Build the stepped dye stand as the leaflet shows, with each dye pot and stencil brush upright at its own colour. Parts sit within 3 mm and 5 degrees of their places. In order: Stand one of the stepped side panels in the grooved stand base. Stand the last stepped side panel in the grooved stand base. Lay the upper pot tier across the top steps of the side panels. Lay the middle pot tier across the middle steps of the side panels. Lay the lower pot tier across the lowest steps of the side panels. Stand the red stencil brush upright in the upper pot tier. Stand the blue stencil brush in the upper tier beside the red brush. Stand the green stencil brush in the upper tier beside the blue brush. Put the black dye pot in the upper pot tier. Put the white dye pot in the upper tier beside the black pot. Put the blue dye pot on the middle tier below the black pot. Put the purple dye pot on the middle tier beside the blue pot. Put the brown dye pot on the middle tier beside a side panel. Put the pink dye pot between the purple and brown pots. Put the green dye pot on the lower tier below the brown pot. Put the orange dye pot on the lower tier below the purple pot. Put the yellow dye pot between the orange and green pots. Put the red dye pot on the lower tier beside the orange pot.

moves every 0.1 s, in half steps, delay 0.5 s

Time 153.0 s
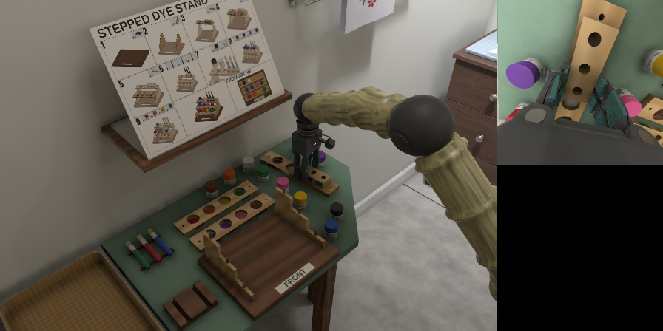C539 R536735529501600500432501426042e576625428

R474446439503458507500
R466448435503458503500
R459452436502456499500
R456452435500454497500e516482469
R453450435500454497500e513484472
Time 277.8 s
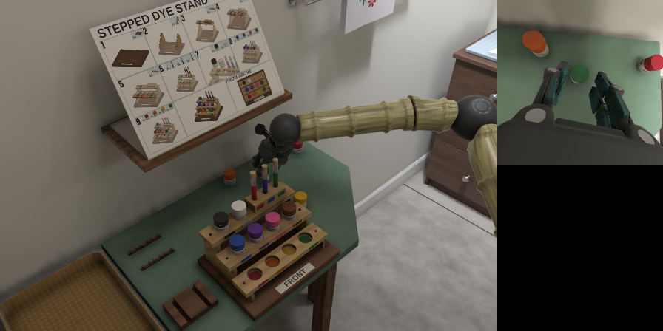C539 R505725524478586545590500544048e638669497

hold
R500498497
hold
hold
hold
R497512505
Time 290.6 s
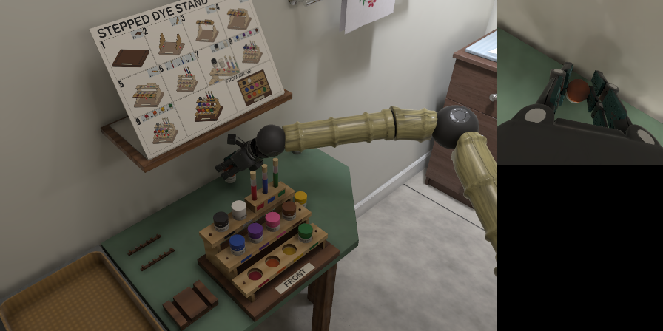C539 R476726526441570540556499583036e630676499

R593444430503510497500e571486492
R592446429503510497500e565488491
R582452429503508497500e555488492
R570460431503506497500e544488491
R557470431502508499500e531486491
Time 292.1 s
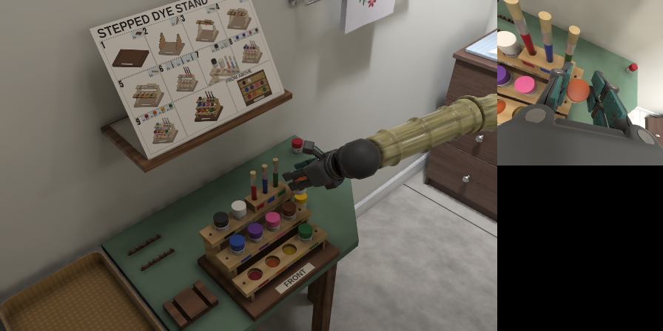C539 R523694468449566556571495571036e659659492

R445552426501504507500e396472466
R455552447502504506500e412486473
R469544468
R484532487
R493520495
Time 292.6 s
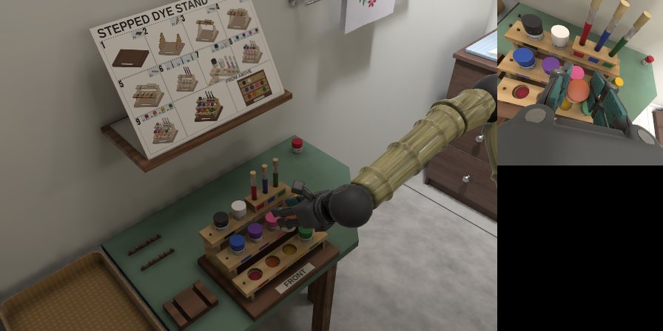C539 R513703442450564559575498566036e635645482

R499512498
hold
hold
hold
hold
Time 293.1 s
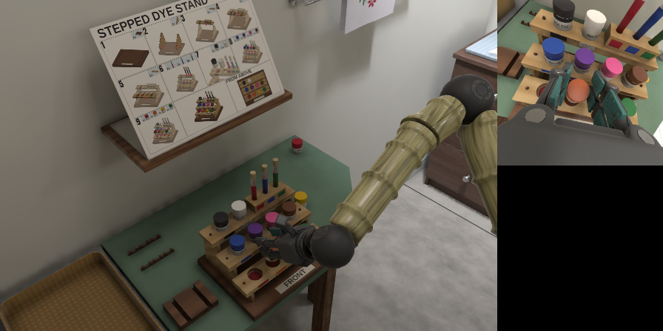C539 R505713434449562560576499565036e619643478

R500506497503500503500
R500510497
R502512496
R503510497
R502506496499500498500
R502504496495500497500
R500506500492500493500e500512510
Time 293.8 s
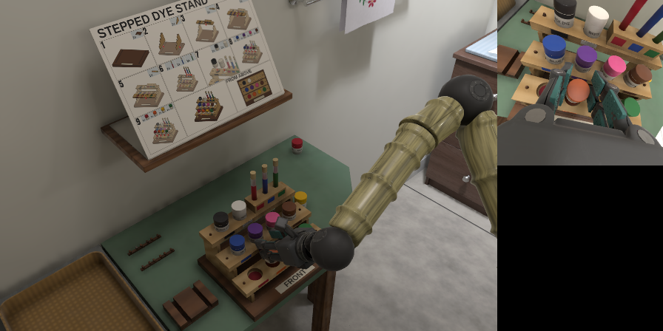C539 R505715434448561561576499565036e618644478

R497508503491500492500
R495510504491500492500
R495508504492500493500
R498506504495500497500
hold
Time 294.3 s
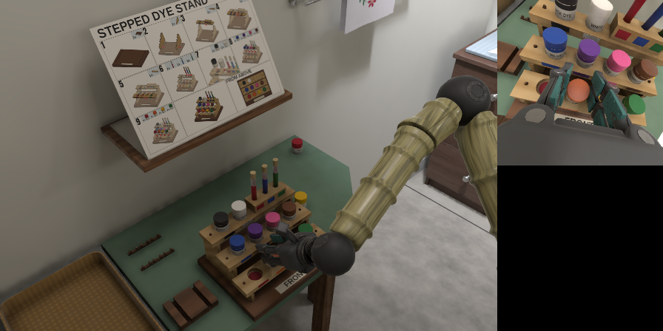C539 R506717433449563559576500565036e618645479

hold
R499502498
hold
hold
R500500500
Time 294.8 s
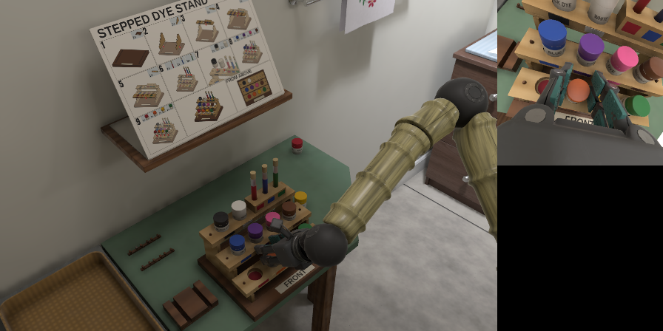C539 R505719435453569555576500565036e618647480

hold
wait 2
R499500498500500500510
R499500498500500500506
hold
hold
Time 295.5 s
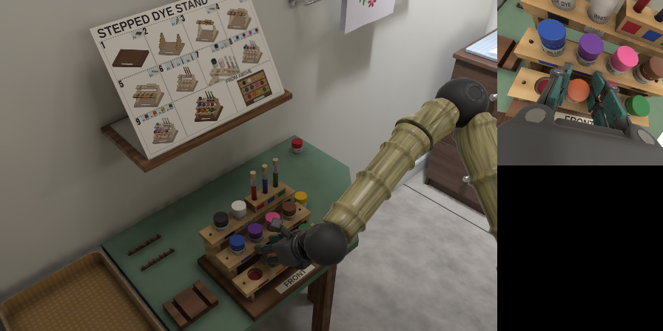C539 R505719435453569555576500565036e618647480

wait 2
R503496495
R512484486
R519472479
R524464476
R530464486497500497500e527490499
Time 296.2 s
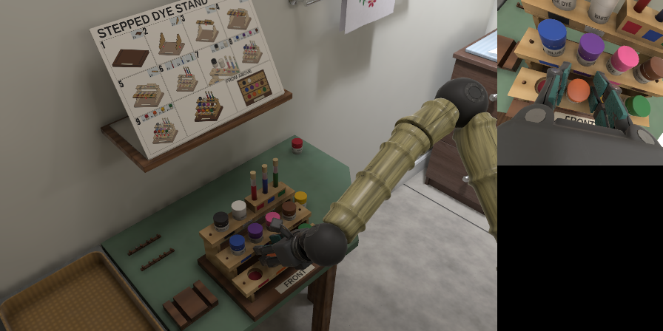C539 R505719434453569555576500565042e618647480

R533470509492500493500e545508518
R541478539487500490500e568524533
R551482567482500487500e590542545
R558484584478498482503e604556550
R560486593477498480500e600564545
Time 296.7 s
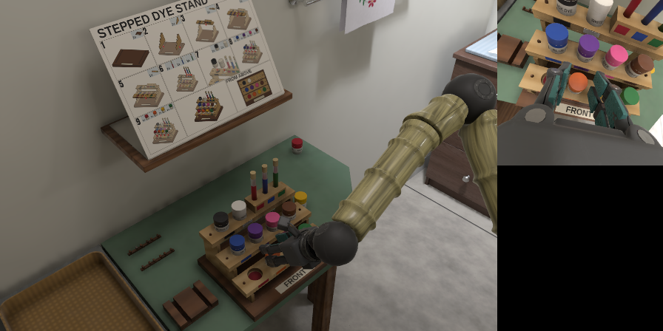C539 R510712430454570554576499565042e623643479

R560488593477500480500e591564540
R555494594477500480500e578562533
R550504594477500480503e564556525
R538516592479500481500e542550520
R525524585481500479500e523538515
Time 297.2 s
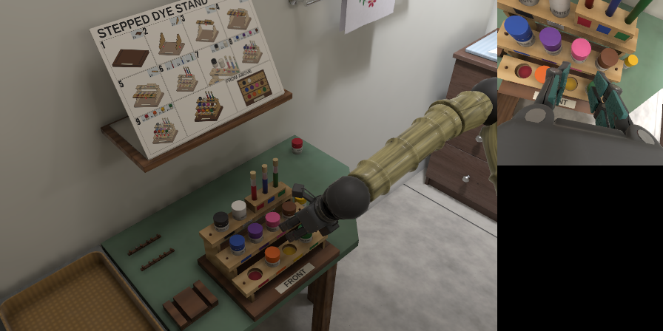C539 R524707448464584540575501566045e647655490

R510532579482500481500e502530512
R495538573483500483500e485522510
R480542575482500481500e466512509
R471544572482500481500e452506508
R468540559485500484500e453504505
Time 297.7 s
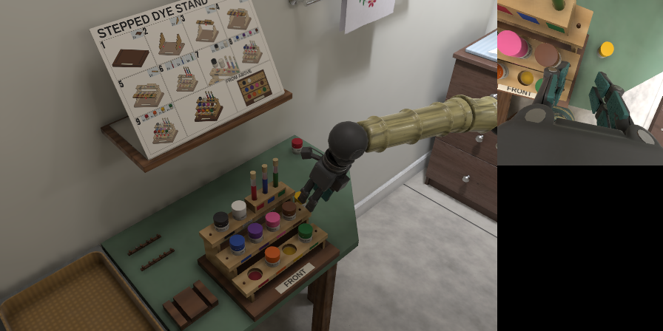C539 R536709474480596520575502566048e662670497

R474528541491502489500e458504503
R483514524495500494500
R492506512
R498502504500500500500
R498500501
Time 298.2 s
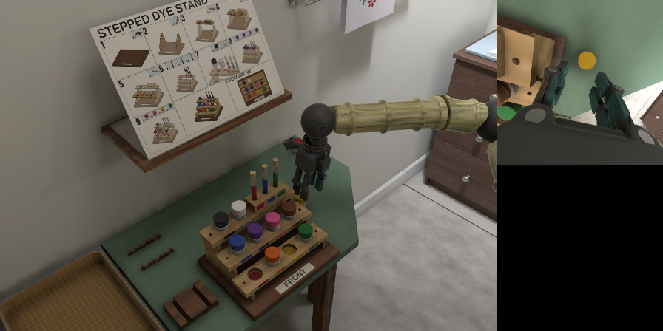C539 R531721493497600503575501566048e653674499

R499500498
R499500498
hold
hold
R499516498
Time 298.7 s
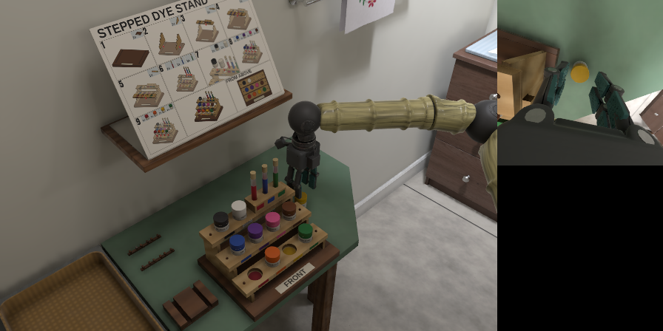C539 R529723497500600500575500566048e650674499

R500532497
R500542500500500497500
R500540500
R499528498500500500500
R500516497
hold
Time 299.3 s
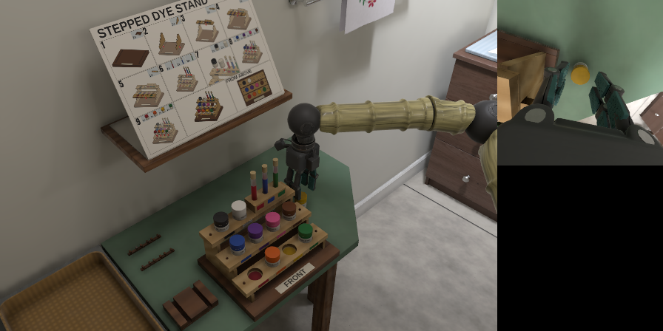C539 R529727497499600500575500566048e650675500

hold
R500498500500500500483
hold
hold
hold
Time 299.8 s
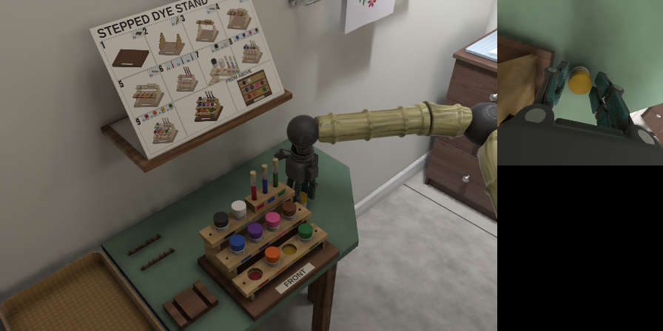C539 R529734497500600500575500566048e649677500

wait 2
R500484497
R502466496
R507448484e505488496
R514436466503500500500e511484494
R523430446e517476489
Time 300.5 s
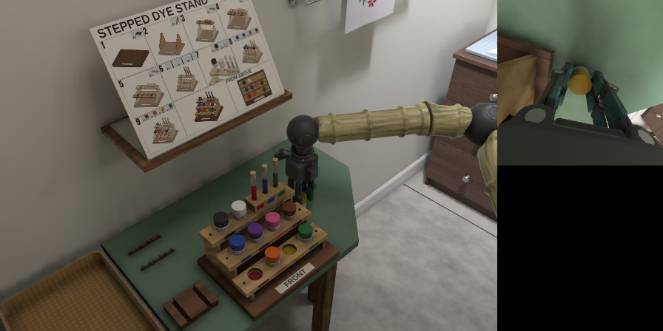C539 R529734497500600500575500566035e649677500

R528428426503502500500e518472488
R523434420503502500500
R513444423503500500500
R499456422503500500500
R485462414501500502500
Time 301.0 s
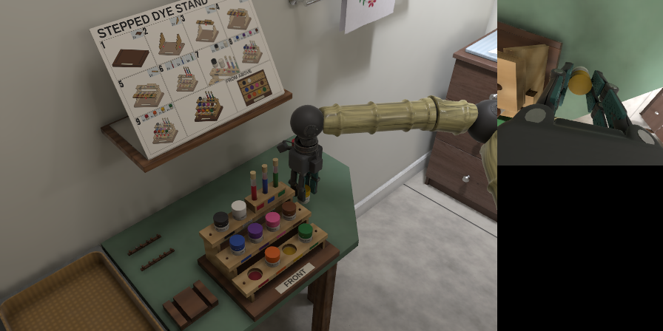C539 R532720490500600501575499566035e652673499

R471472410501500504500e462464482
R460486409503500503500e449466482
R451502414503500503500e440466479
R445512419502500506500e440468479
R450522435502500506500e446480484
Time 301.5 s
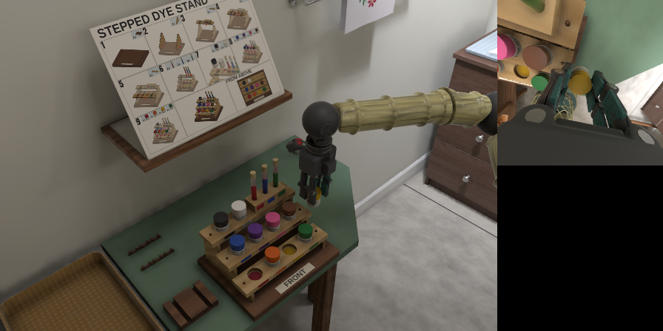C539 R534705469498600505576498565035e651663494

R461532457504500505500
R473540476
R483540485501502504500
R491530495
R496516498
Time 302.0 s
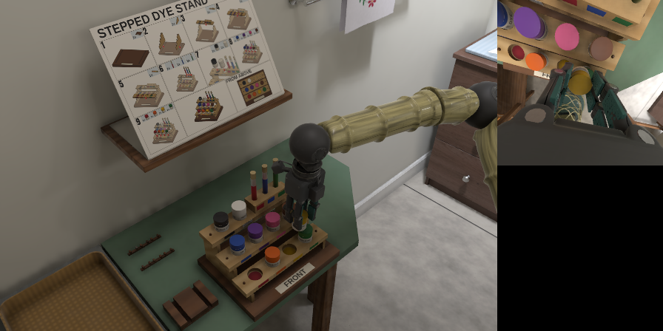C539 R521706446495600508576499565035e635654489

R499506498
hold
R500502500
hold
hold
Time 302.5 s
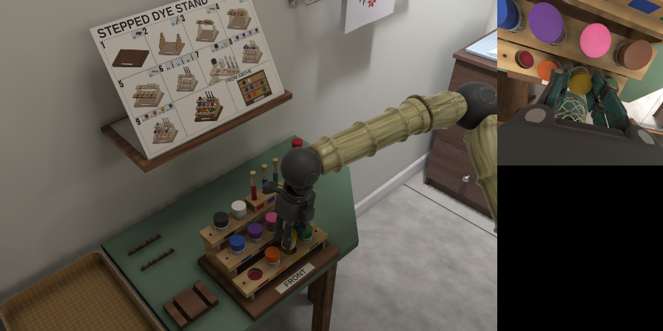C539 R517715443492599509576500565035e631654488

hold
R500504497
R502510499502498499500
R503512497
R502510496
R502506496499500498500
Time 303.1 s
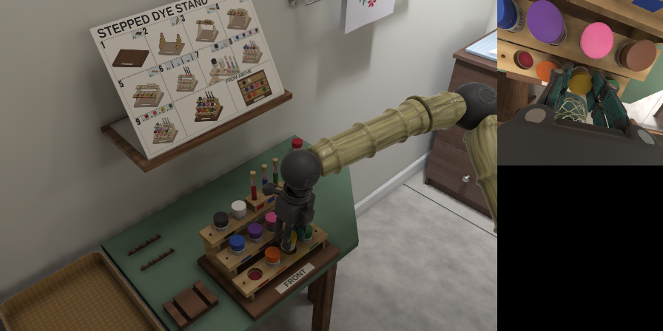C539 R517716443492599509576500565035e630654488

R503504497495500497500
R500506500492500493500
R497508503490500490500e488516507
R495508504491500492500
R497508503492500493500
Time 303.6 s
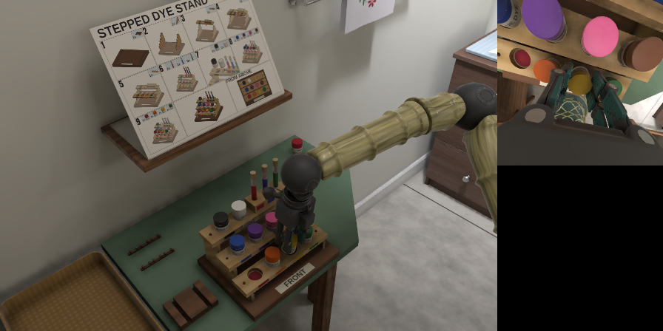C539 R517718442493599509576499565035e630655488

R498506501
hold
hold
R500502500500500500510
R500500500500500500507
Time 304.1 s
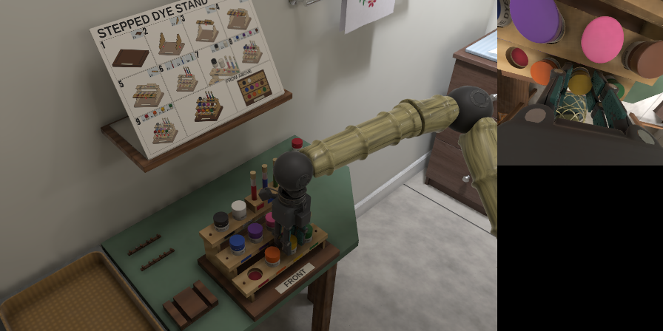C539 R517720443500600501576499565035e628658490

hold
hold
hold
hold
R499496498
R499482498
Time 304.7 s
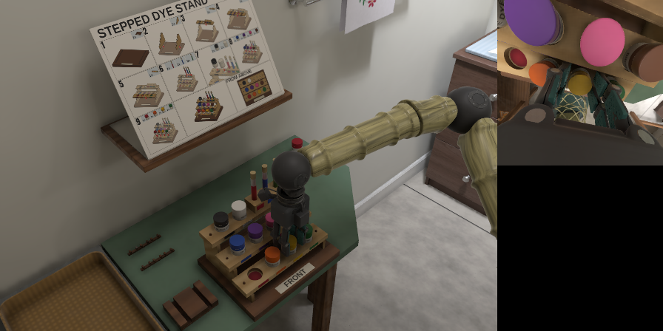C539 R517721443500600501576500565042e628658490

R502464499
R505450503
R509442511501502502500e515488496
R521446532504504502500
R534458555507504505500
R541470580508504507500
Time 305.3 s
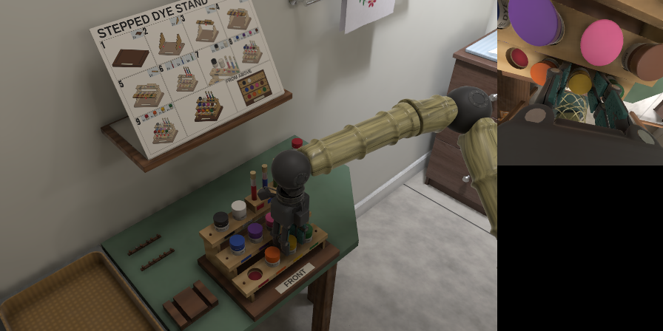C539 R517718443500600501576500565042e628657489

R543480599511506507500e570528520
R537492606512506508500e566534521
R530502604512506508503e556534519
R523508599512506506500e545532515
R516512597512506506500e538530513
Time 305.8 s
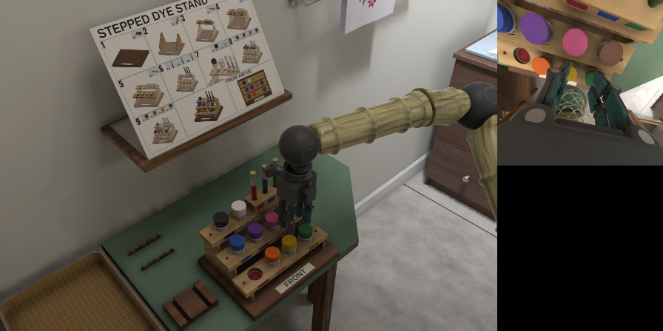C539 R522705452497600504577500563042e640656490

R510518602513506507500e533530512
R508522612513506507500e531532513
R504528617513508507500e526534513
R502532621515508509503e523534512
R504534623515508509500e522534511
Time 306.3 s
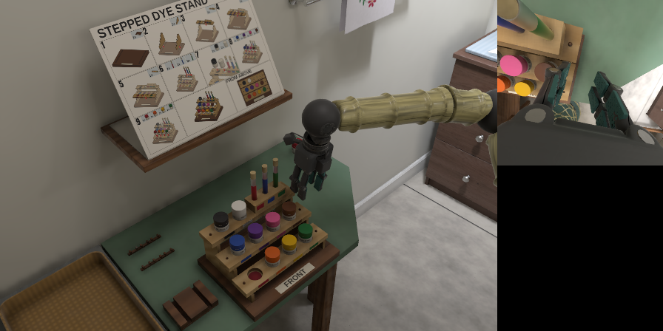C539 R531704480491599514581499559045e654665495

R502534621515508509500e518528509
R502534621516508507500e513530510
R502532621516508507500
R503532618515506509500
R502530611515506509500
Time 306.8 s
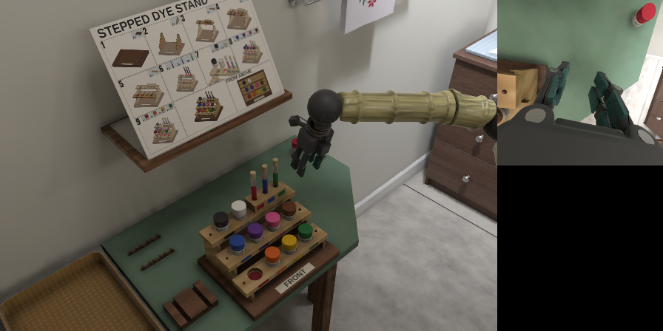C539 R533711512485595526584499553047e662674499

R503524593513506507500e501522507
R500518570511504507500
R499512544507504505500
R498506522504502502500
R498500510
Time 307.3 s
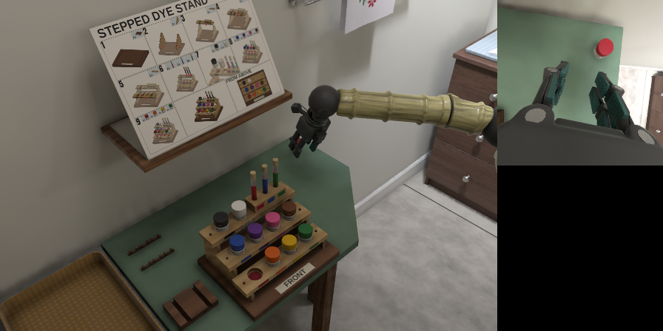C539 R534720545480590538588499547048e663681501

R498500504503500500500
hold
hold
hold
hold
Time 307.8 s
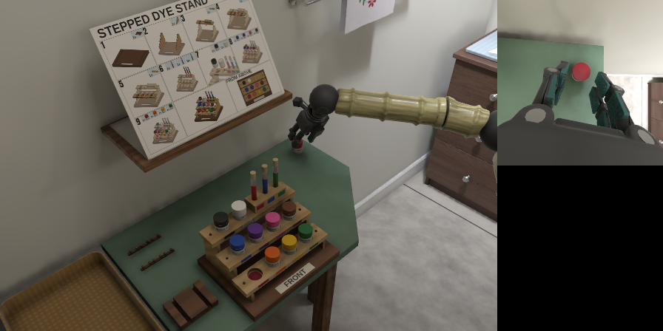C539 R534724559479587544590499545048e663683502

hold
R500496497
hold
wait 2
R497512505
R494526512
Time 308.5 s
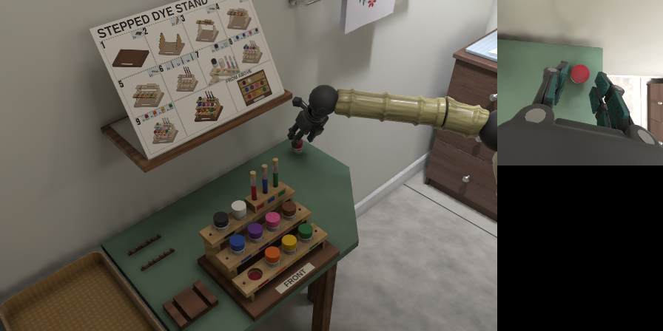C539 R534725559478587545590499545048e663683502

R491536518
R491536518
R492528512
R495514507
hold
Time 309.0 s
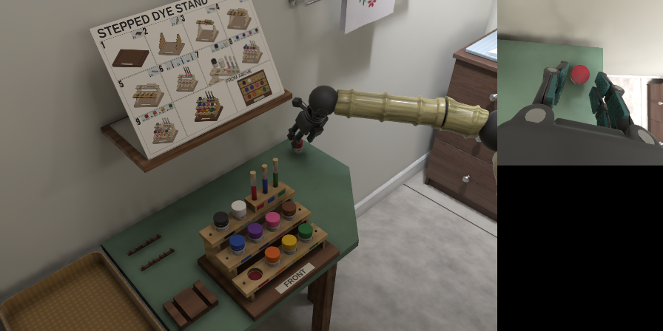C539 R534727561479587545590499545048e662684502

hold
R502500499500500500483
hold
hold
R499498498
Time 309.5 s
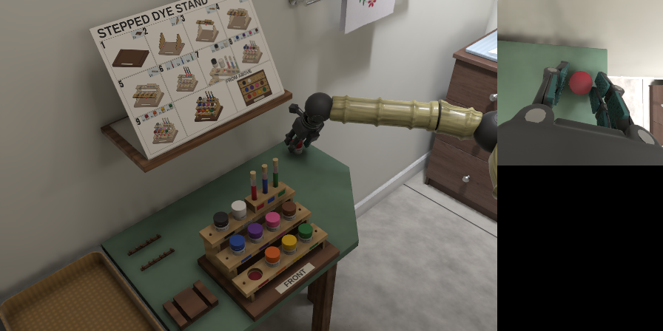C539 R532734564478587545590499545048e660685502

hold
R499498498500500500495
hold
hold
R500482497e500500500
R499464493e502496499
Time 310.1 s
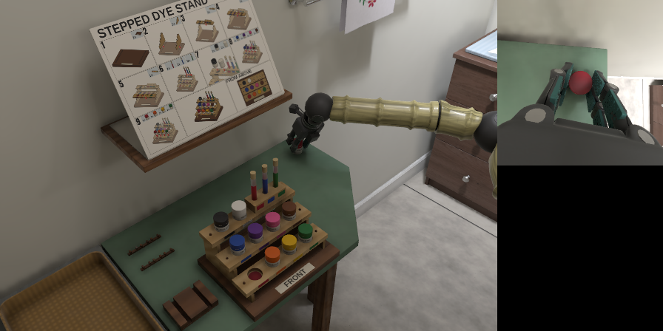C539 R532734564478587545590499545035e660685502

R498454476
R496450454502498499500
R495450424503496500500
R494452400501496502500e517484492
R494452387500494500500e512484493
R493454383502494499500e507480492
R493456383502494499500e501474492
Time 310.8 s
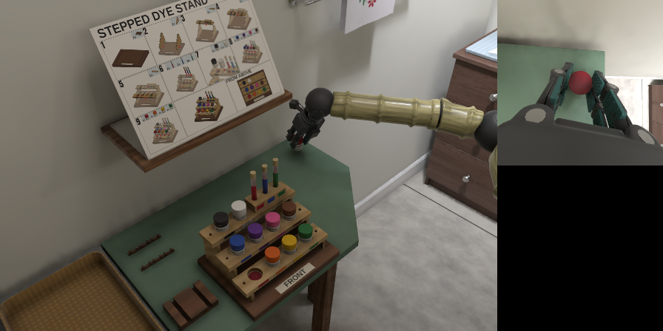C539 R532727560478587545589499545035e661683502

R493456383e497472490
R490458382500496500500e491468489
R489460381500494500500e487466487
R490460379500494500500e483462485
R492462381500494500500e479460483
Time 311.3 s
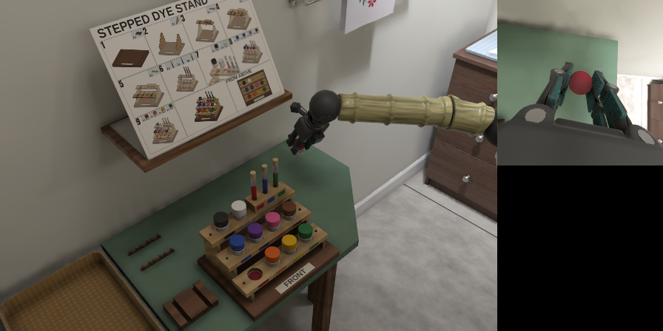C539 R530714532476585546587498549035e664677499

R488464384502494499500e473456483
R485468389500494500500e468456482
R483476399500496500500e465458482
R479482407500496500500e461460480
R472488407501494502500e454458478
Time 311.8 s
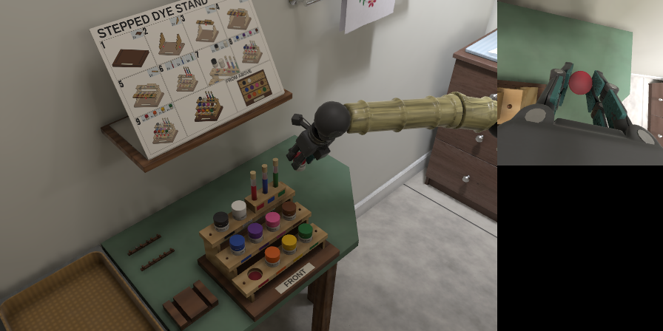C539 R528703500473585546585498553035e661668496

R465492405501494502500e448458477
R457498399500494503500e436456472
R452506395500494503500e428456468
R449510398503494503500e424460466
R448518406501494504500e424468466
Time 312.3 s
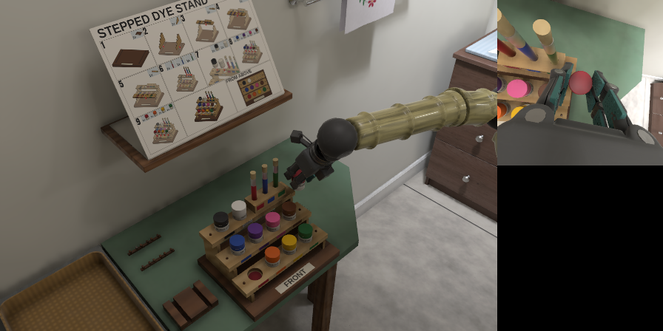C539 R524696472471584546582497557035e651656490

R447528412500494503500e422474467
R446534417501494504500e420478467
R445544429503494503500e421488469
R452550444503496503500e427496474
R463552460e442504482
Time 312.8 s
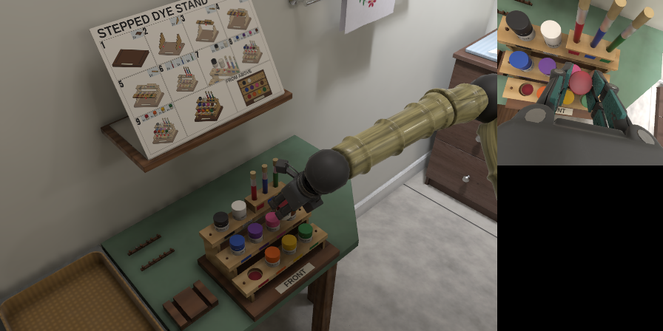C539 R511697445466582546579498561035e631644481

R474546474501498502500e460506491
R487532487
R496518495
R500508497
R500504500
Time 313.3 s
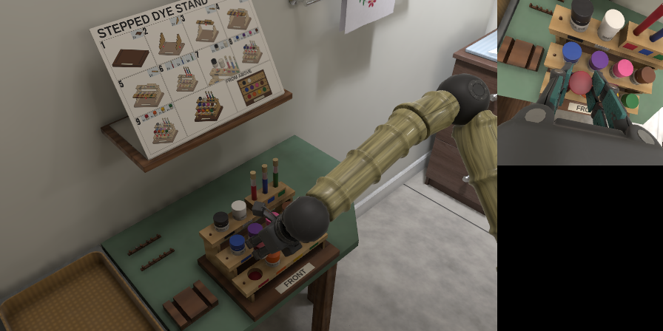C539 R499707427463581546577499564035e613641474

hold
hold
hold
hold
hold
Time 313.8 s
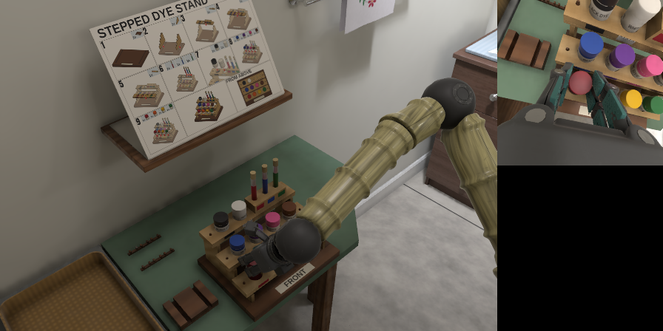C539 R495715423462580546576499565035e607642473

R500500500
hold
hold
R502500499
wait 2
R502506499
R503510497
R503512497500498500500
R502510496
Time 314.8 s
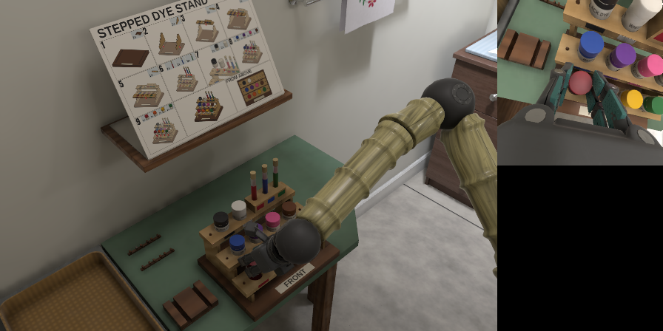C539 R495716423462580546576499565035e607642473

R502506496496500498500
R503504495495500497500
R500506500492500493500
R497508503490500490500e496518514
R495508504490500490500
